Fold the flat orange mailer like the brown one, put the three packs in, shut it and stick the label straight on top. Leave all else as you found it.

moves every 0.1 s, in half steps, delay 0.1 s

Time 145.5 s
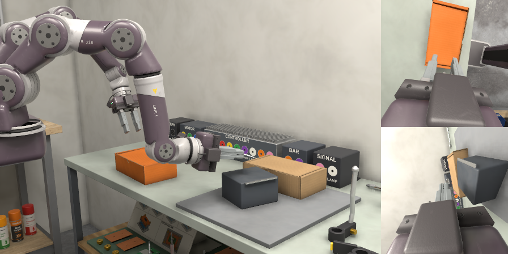C512 R525577526589520541481598491000e458498501 L443581622526588461417500444036e389481616

R423496577502494499500
R423498577502494499500
R423498577501494497500
R425498576501494497500
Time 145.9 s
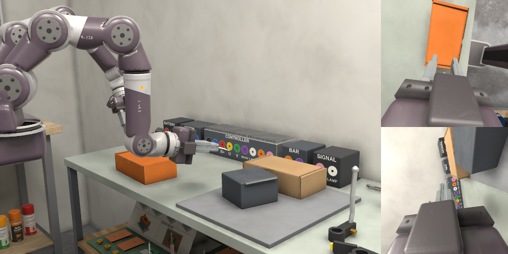C512 R511577541588520544482598491000e455497512 L443581622526588461417500444036e389481616

R425500576502494499500
R425500576502494499500
R425498576502494499500
R425498576502494499500
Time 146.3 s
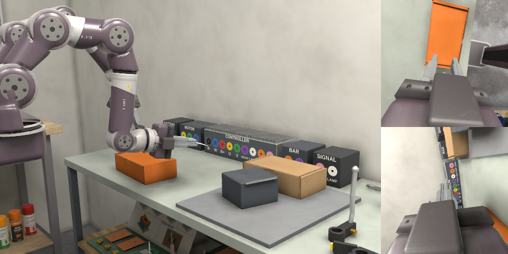C512 R496577557586519547483598491000e448497528 L443581622526588461417500444036e389481616

R425498576502494499500
R424500574500494500500
R425502573500494500500
R425504573502494499500
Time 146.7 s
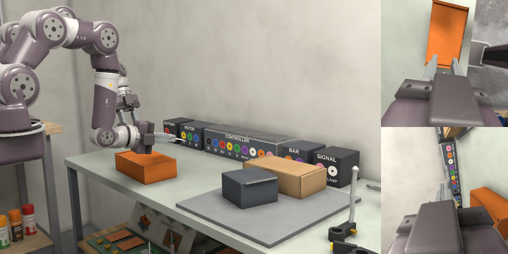C512 R478577576584519551484598490000e431498548 L443581623526588461417500444036e389481616

R425512573502494499500
R427522572500494500500
R429530571500494500500
R433532564
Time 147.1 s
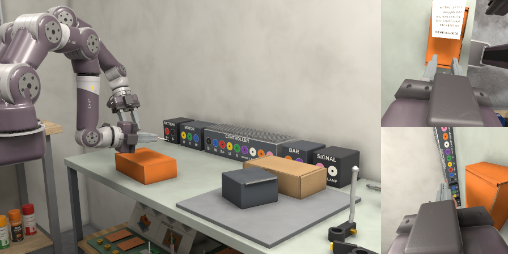C512 R463582592582518555485598490000e415503560 L443581623526588461417500444036e389481616

R457520538500496500500
hold
hold
R502498496
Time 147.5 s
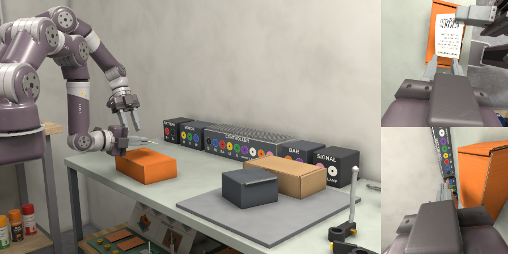C512 R458584598581517556486598490000e409506563 L443581623526588461417500444036e389481616

hold
hold
R501496497
hold
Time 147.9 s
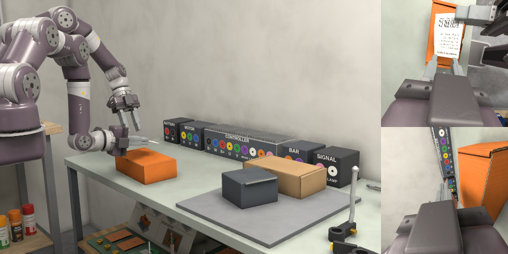C512 R458584598581518556486598490000e410505563 L443581623526588461417500444036e389481616

hold
hold
R504512491502502496500e509520506 L506506487
R508526486504502495500e511540514 L513512478
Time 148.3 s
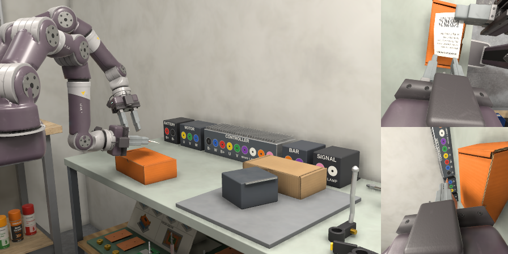C512 R458584597581517556486599490000e410505563 L443581622526588461417500444036e389481616

R508532486 L517514474
R506532487503502498500 L517512474
R500532488 L514514473500498500500
R494530490 L512516474
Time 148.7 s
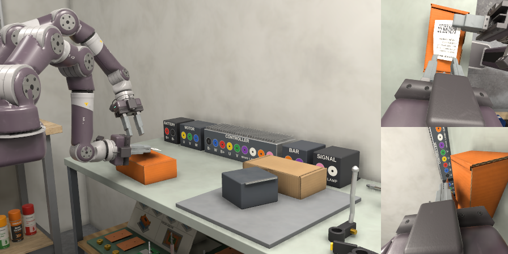C512 R460592595582514555488599492000e412514565 L447584617526588461417500444036e391483614

R493522492 L510534478
R497514495 L508548486
R498506497 L505536492
hold
